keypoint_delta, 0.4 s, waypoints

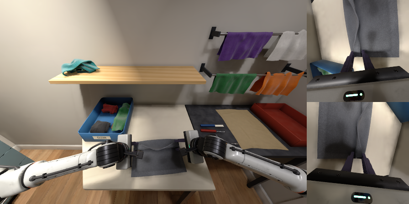R 137 545 307, -26 83 49, -6 -53 85, 31. L -96 545 290, 18 83 52, 6 52 -85, 31. Base. Head 0 38. Camera 577, 0 61 79, 100 0 0

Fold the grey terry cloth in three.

R503461457508513394507557408 L503463459510511393509554408
